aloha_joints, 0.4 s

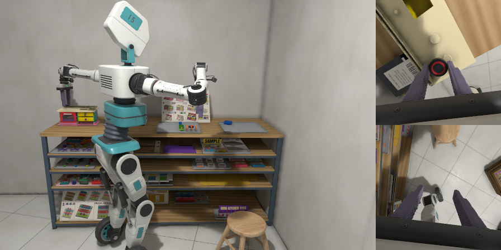R joints 72 72 -51 123 -83 111 -101, 352 -328 240, 0 0 -100, -48 -88 0, 70. L joints 82 129 -93 49 -80 86 -137, -101 792 160, -1 0 -100, -83 -55 1, 43. Torso joints 386. Base. Camera -630 -1461 565, 60 76 -26, 79 -62 2
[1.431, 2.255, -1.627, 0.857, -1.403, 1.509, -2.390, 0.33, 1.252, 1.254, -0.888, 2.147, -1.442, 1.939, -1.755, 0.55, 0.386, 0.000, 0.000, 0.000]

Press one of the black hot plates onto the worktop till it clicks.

[1.447, 2.330, -1.650, 0.951, -1.403, 1.486, -2.364, 0.26, 1.252, 1.253, -0.888, 2.147, -1.442, 1.940, -1.754, 0.55, 0.386, 0.000, 0.000, 0.000]
